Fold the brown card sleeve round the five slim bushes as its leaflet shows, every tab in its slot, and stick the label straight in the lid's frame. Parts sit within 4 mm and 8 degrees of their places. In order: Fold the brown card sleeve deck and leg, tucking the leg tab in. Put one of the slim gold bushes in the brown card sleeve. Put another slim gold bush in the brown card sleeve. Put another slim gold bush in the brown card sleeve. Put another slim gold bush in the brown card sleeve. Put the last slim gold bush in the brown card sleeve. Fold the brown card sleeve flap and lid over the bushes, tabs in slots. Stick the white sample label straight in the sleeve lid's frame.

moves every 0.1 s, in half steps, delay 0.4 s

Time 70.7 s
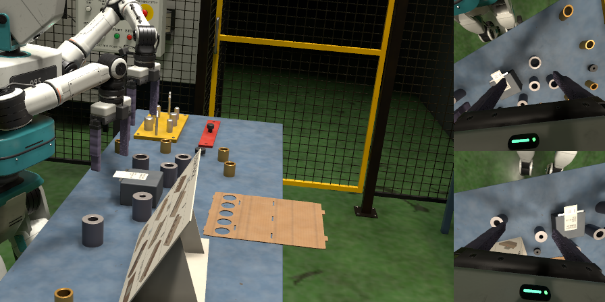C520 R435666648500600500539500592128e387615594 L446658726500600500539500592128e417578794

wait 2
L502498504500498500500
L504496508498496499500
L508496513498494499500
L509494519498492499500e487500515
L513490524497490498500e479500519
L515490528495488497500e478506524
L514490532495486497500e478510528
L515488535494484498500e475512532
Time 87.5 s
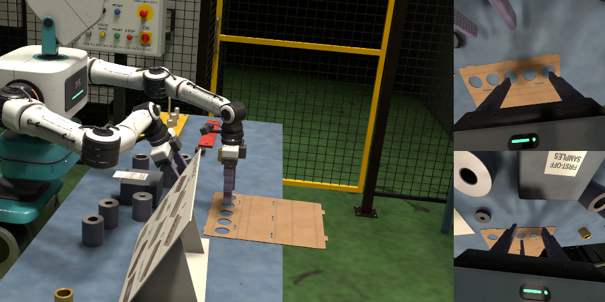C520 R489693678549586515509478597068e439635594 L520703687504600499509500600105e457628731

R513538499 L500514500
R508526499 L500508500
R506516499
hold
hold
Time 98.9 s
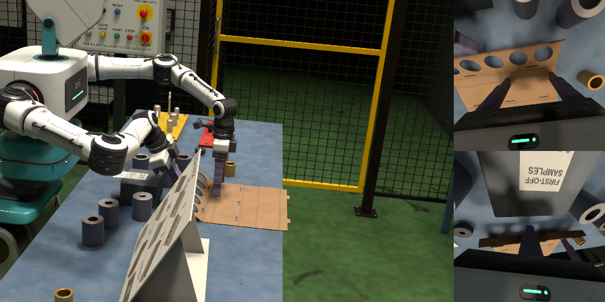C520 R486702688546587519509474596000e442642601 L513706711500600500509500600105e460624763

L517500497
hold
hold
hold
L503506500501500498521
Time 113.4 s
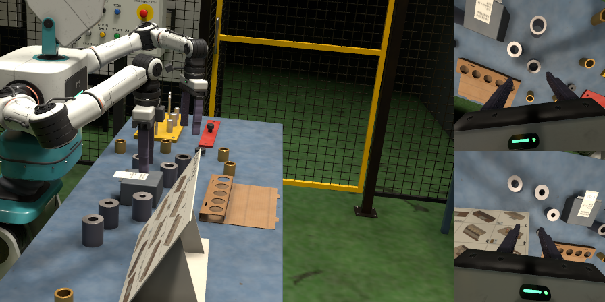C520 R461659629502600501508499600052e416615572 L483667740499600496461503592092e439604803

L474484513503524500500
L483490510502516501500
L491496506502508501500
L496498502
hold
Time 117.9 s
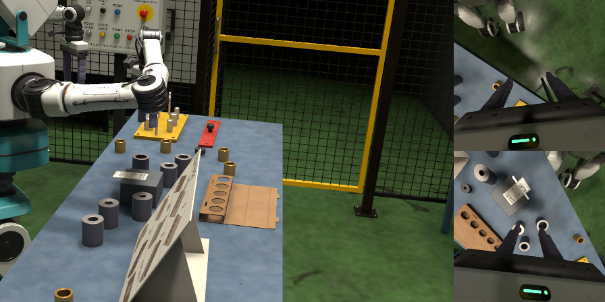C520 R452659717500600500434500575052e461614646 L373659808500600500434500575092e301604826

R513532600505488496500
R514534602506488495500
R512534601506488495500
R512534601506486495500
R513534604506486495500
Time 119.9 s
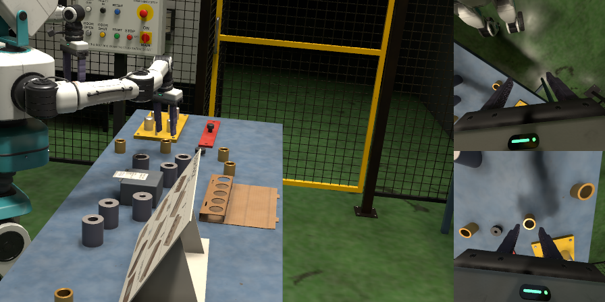C520 R461692795508599515412500548052e445627711 L373659808500600500434500575092e301604826

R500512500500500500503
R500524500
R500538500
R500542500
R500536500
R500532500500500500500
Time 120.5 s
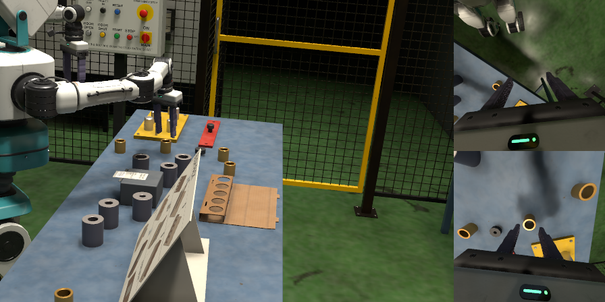C520 R461694795508599515412500548052e446628711 L373659808500600500434500575092e301604826

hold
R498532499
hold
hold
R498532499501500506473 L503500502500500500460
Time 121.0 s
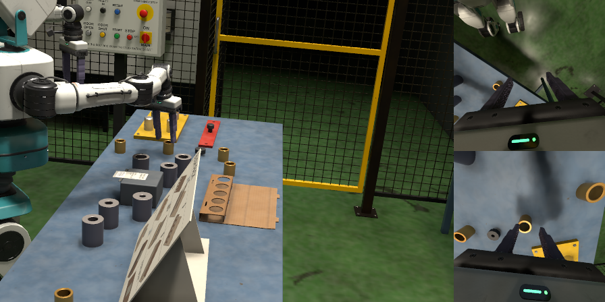C520 R461698795510598515413502548055e445630711 L372658807500600500434500575092e301604826

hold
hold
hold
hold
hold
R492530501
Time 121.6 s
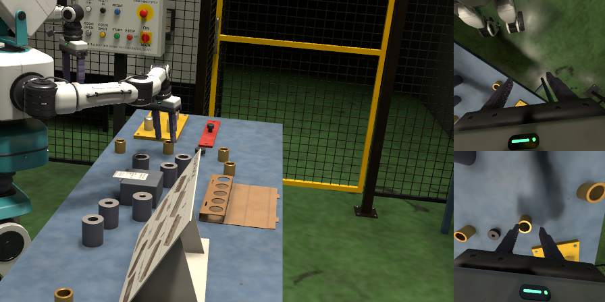C520 R461698795511598515413503548055e445630711 L372658807500600500434500576092e301604826

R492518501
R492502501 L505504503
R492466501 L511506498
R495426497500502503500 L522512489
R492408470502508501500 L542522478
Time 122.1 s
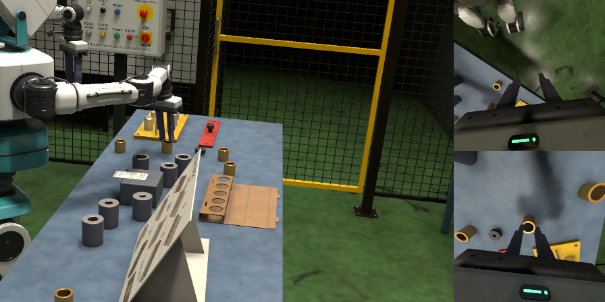C520 R462698795511598515413502549029e445630711 L373658807500600500434500575052e301604826

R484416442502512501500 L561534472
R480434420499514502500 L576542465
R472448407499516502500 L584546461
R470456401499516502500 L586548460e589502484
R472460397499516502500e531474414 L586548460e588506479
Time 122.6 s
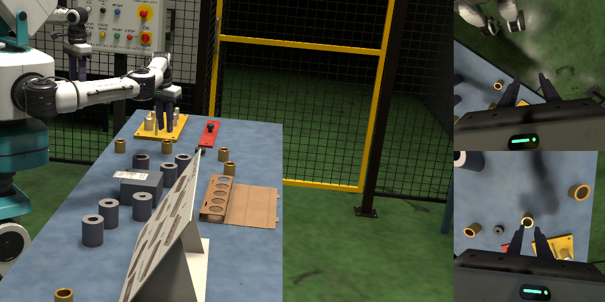C520 R460686793509598515414500551028e448624708 L378661805500600500434500576052e306604826

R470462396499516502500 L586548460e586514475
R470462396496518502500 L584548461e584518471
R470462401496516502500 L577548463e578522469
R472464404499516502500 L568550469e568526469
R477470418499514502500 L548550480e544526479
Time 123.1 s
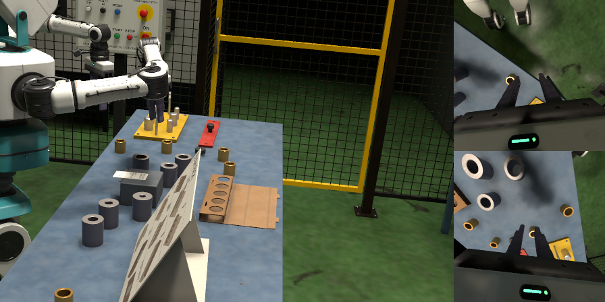C520 R453671768511598515422500562028e459616685 L400673795499600500434499575052e331605822

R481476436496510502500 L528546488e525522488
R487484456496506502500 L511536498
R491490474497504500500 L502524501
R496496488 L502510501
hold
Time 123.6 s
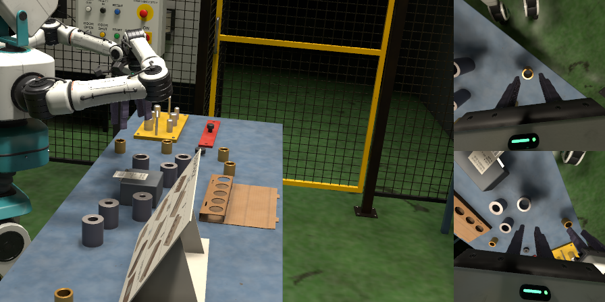C520 R446661743513598513432499573028e462612665 L419687786499600500434499575052e350611815

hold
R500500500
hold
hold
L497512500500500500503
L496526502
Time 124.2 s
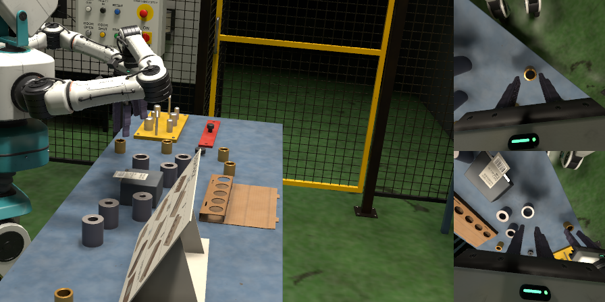C520 R444659736513598511434500575028e462610661 L421692786500600500434500575052e352613814

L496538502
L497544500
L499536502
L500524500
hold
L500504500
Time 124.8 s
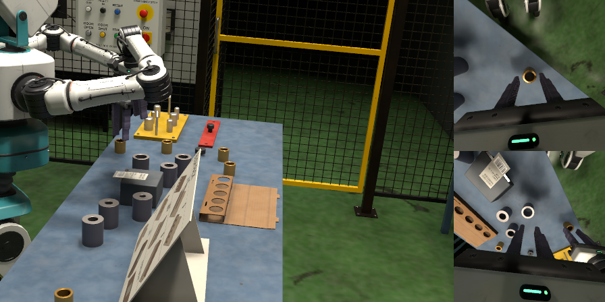C520 R444659736513598511434500575028e462610661 L420697786500600500434500575055e352616815

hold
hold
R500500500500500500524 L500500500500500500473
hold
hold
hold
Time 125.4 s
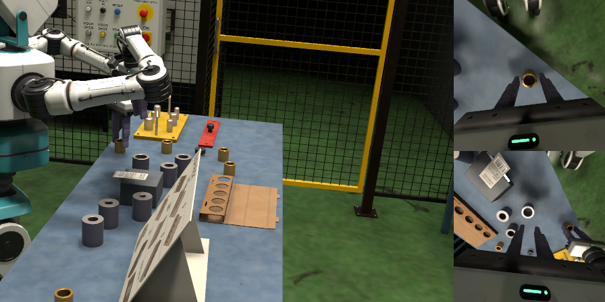C520 R444659736513598511434500575028e462610661 L420703786500600500434500575055e352619815

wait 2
R500502500 L500498500
R503506510 L500488500
R507510522500498500500 L500474500
R511518544500492500500 L500448500e493470500
R517528563502490501500 L497424500e491458499
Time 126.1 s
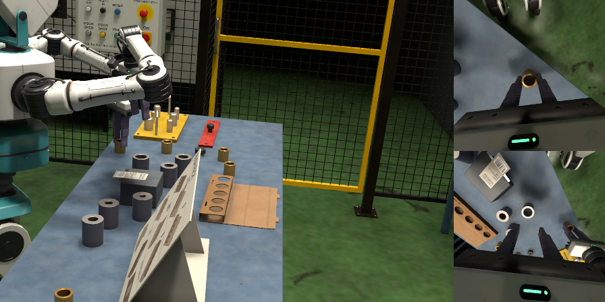C520 R444659736513598511434500575052e462610661 L420703786500600500434500575039e352619815

R523536579502488501500 L483412507e477454506
R527538587501486498500 L464412516e458454515
R525540590501484498500 L443424529
R523538592501484498500 L427440534
R526540592501484498500 L418450538
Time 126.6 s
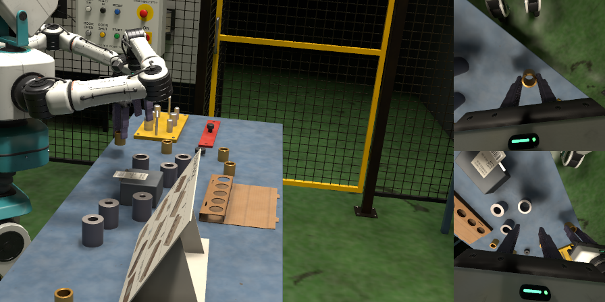C520 R447663745512599512431500572052e462612668 L420693786500600500434500575039e351613815

R528540593503486500500 L415454541
R528540593503486500500 L415456541
R527540590501484498500 L414458540e411490516
R523540582502486497500 L416460539e413492510
R520540570504488498500 L423462537e421498505
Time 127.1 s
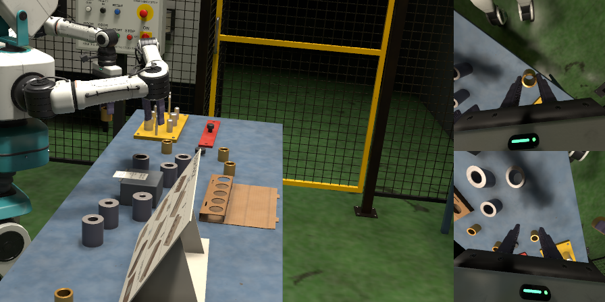C520 R453673769510599512421500562052e458617687 L404674794501600500434500575039e333605822

R514540549504490498500 L436468529
R509540529501494498500 L451474522
R504532512 L467484516
R502522504 L480490511
R502510501 L492494504
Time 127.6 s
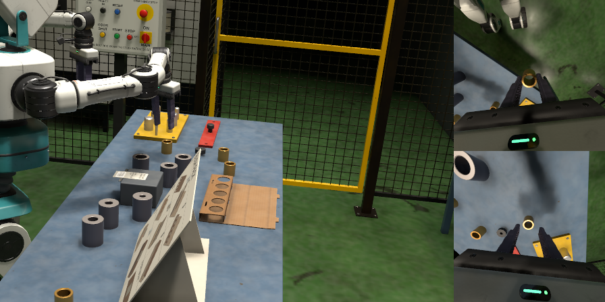C520 R460684792508599514414500551052e448623707 L381663804501600500434500575039e309603826

L497496500
hold
hold
hold
R503512495500498500503
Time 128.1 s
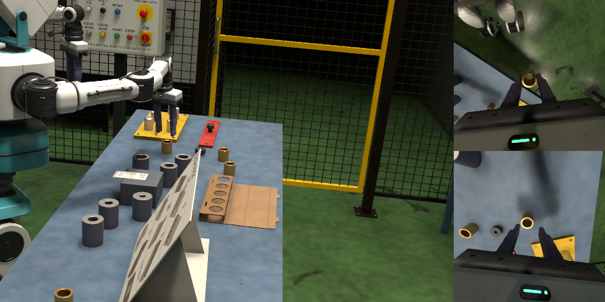C520 R461692795508599515413500549052e445627711 L373659808500600500434500576039e301604826

R506524492
R506538492
R503544495
R500536497
R498524499
R500510500
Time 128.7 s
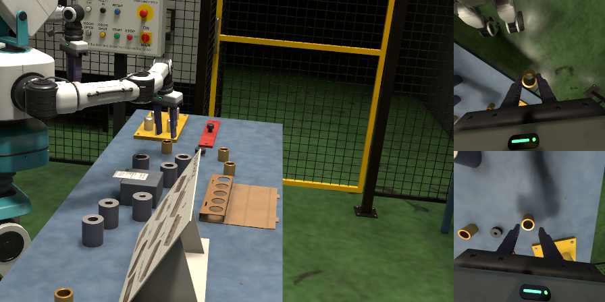C520 R461694794508599515412500548055e446628710 L373659808500600500434500576039e301604826

hold
R500500500
hold
R500500500500500500473
hold
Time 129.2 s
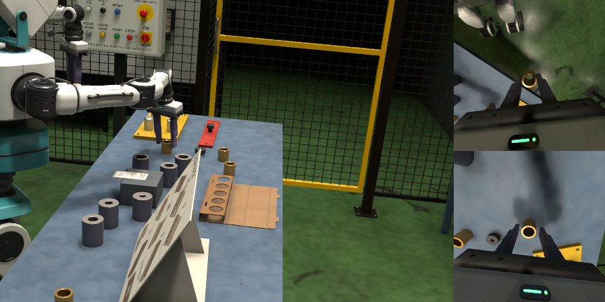C520 R462702794508599515412500548055e446632709 L373659808500600500434500575039e301604826

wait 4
R500498500
R500486500
R500468500500502500500
R498440499
R497416493501502498500
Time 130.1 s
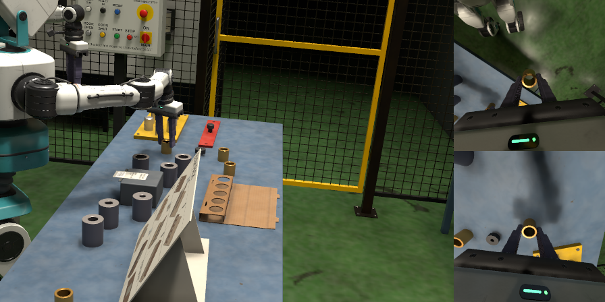C520 R462702794508599515412500548039e446632709 L373659808500600500434500575039e301604826

R491408471500506500500
R485412445500510500500
R476430422502514501500
R472446407500516503500
R470456401499516502500
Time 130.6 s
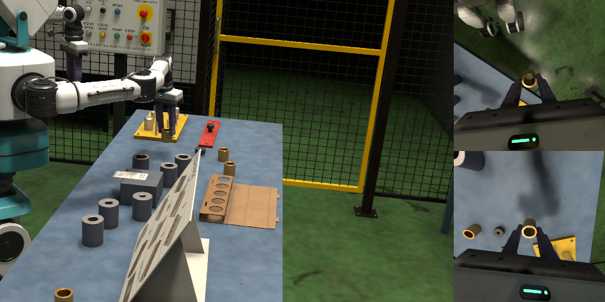C520 R461688793509598515413500550039e447626709 L373659808500600500434500575039e301604826

R468460399497518500500
R466460398498518503500
R468460399498516503500
R470462401499516502500
R472462407499516502500e506478429
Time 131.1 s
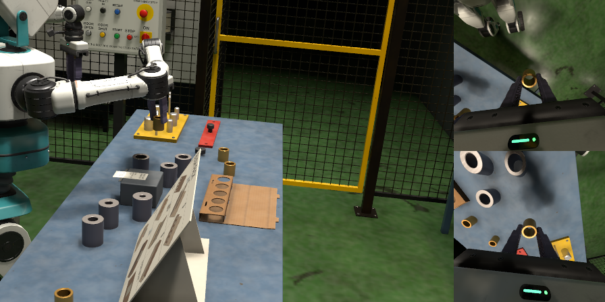C520 R455672770512598515421500561039e458617689 L373659808500600500434500576039e301604826

R476468420497514500500
R479474436497512500500
R485484458499508502500
R491490474499504502500
R496494488
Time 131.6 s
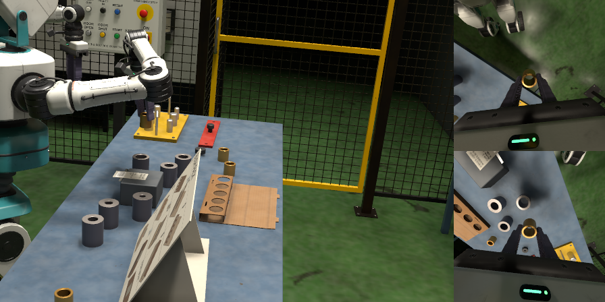C520 R447662744513598513431500572039e462612668 L373659808500600500434500576039e301604826

hold
hold
B500500499
B500500494
B500500484
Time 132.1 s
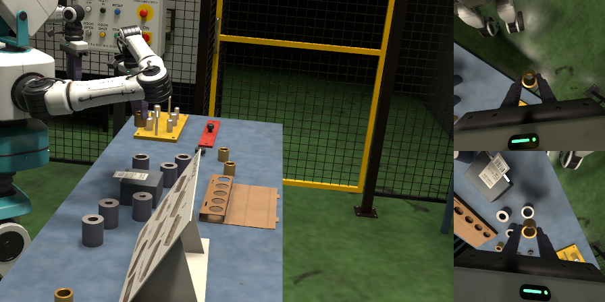C520 R444659736513598511435500576039e462611660 L373659808500600500434500575039e301604826

B500500472
L501498498 B500500461
B500500451
R500498497 L501498498500502500500 B500500442
B500500435
R500498497 L501498498 B500500430
